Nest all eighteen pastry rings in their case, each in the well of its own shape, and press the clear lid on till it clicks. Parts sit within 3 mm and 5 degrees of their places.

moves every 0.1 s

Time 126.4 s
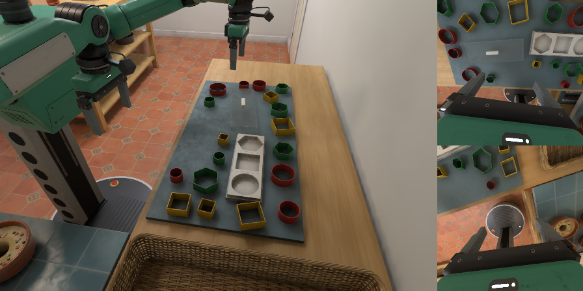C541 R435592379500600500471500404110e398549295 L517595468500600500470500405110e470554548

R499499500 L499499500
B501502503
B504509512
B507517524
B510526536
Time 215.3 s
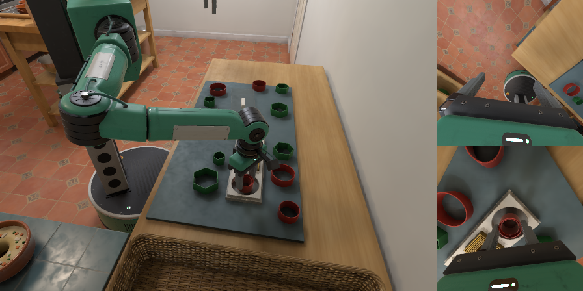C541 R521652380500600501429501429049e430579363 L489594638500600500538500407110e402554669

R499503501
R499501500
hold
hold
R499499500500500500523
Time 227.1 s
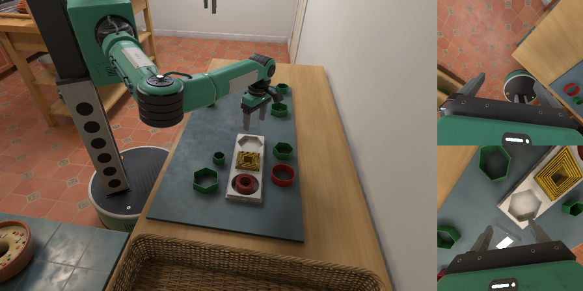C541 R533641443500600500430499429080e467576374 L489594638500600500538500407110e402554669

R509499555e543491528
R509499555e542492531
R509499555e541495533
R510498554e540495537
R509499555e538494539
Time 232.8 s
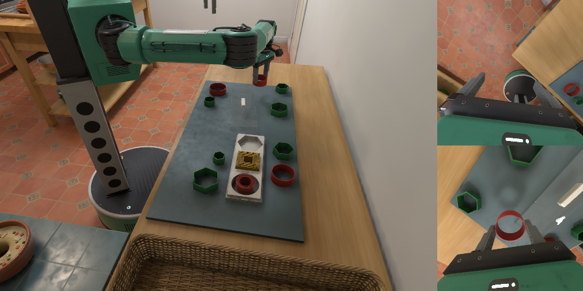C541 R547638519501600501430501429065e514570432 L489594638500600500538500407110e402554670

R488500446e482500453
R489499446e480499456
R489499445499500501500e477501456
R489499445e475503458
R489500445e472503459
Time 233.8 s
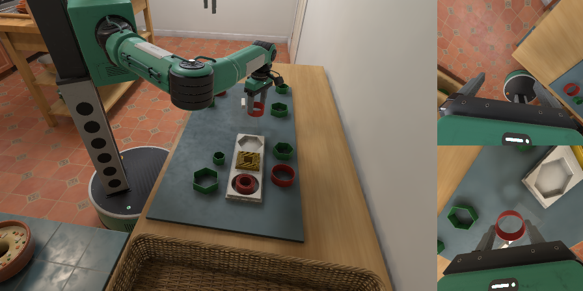C541 R536638460500600501430501429065e481573384 L489594638500600500538500407110e402554670

R488500446
R489499446
R489498446
R489499446
R488499446
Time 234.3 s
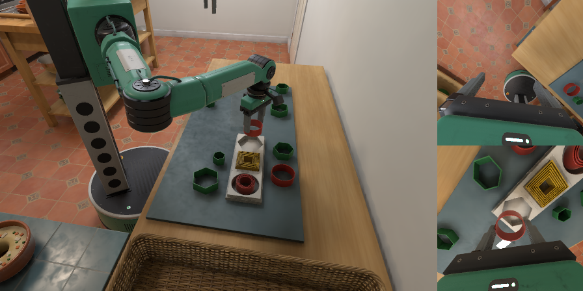C541 R530639430500600501430501429065e458577370 L489594638500600500538500407110e402554669

R488499446
R488499446e465510490
R489499446
R489499447
R489500448
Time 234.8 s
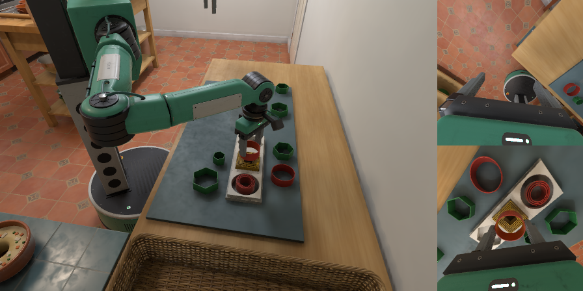C541 R525639400500600501430501429065e438582364 L489594638500600500538500407110e402554669

R489504451
R491508459e484505498
R493509471
R496507483
R497503491
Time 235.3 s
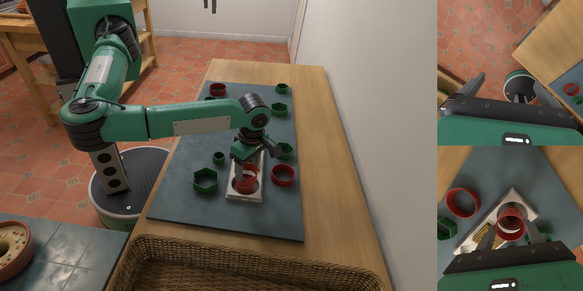C541 R521643381500600501430501429065e430583363 L489594638500600500538500407110e402554669

R498500496
hold
hold
hold
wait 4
R499499502
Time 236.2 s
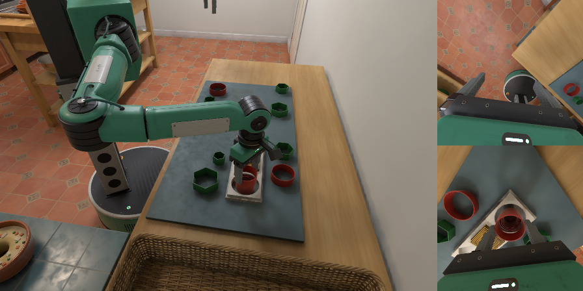C541 R521643379500600501430500429065e429583363 L489594638500600500538500407110e402554669

hold
hold
R498498501
hold
hold
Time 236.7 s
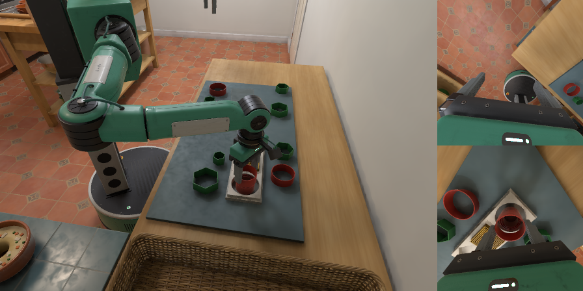C541 R521643380500600501430500429065e429583363 L489594638500600500538500407110e402554669

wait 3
R500500499
R500501498
R499502498500500501500
R499504499
R499504500
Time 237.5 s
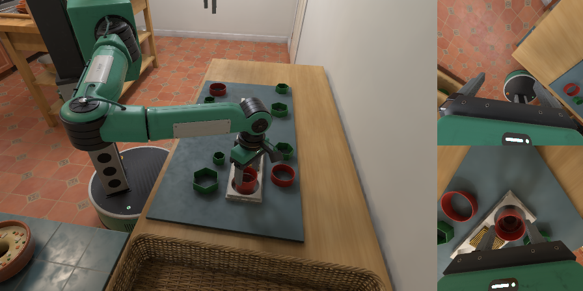C541 R521645379499600501430500429065e430583363 L489594638500600500538500407110e402554669

R499504501
R498504501
R498505500
R499505500
R499504500
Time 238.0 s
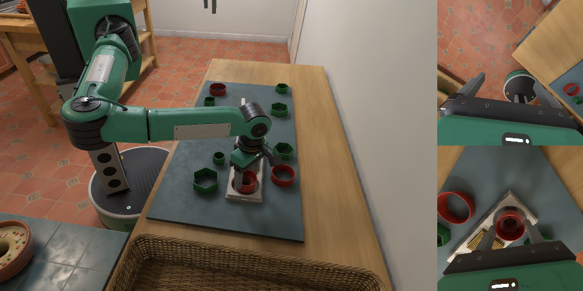C541 R521648379499600501430500429065e430582363 L489594638500600500538500407110e402554669

R499504501
R499504501
R499504500
R499504500
R498504501
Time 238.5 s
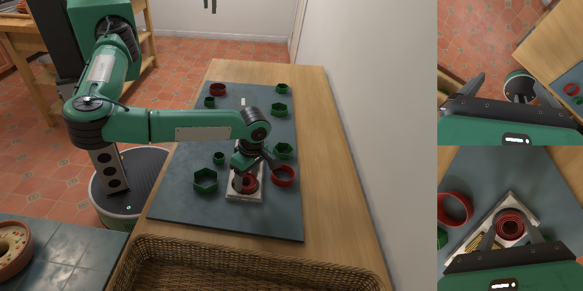C541 R521651379499600501430500429065e431582363 L489594638500600500538500407110e402554669

R499504501
R499502500
R499500500e499503500
hold
hold
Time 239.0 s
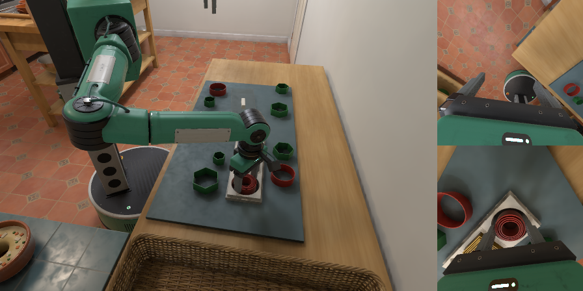C541 R521652379499600501430500429065e431583363 L489594638500600500538500407110e402554669

hold
R499500500500500500523
hold
hold
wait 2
R499498501
